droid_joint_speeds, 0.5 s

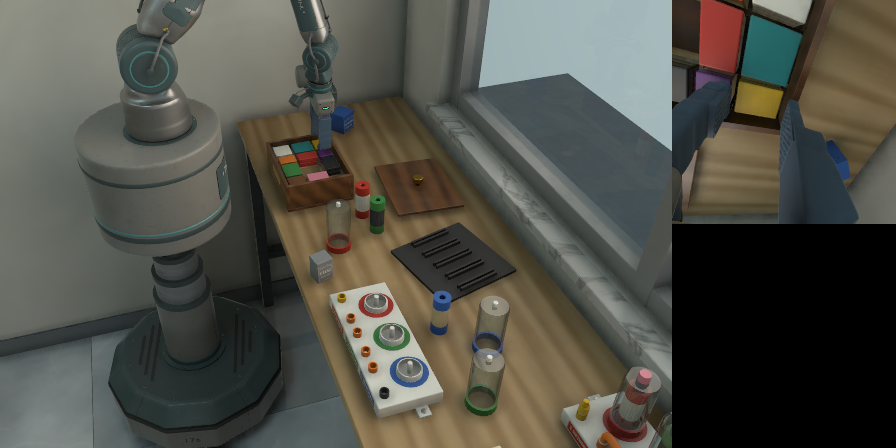R joints -13 36 129 35 18 -33, 414 136 91, -5 17 -98, -21 96 18, 53. Torso joints 217. Base. Camera 328 -1418 1000, 7 78 -62, 100 -10 -1

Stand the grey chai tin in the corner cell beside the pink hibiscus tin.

[0.14, -0.40, 0.01, -0.46, 0.37, 0.33, 0.50, 0.000, 0.000, 0.000, 0.000]
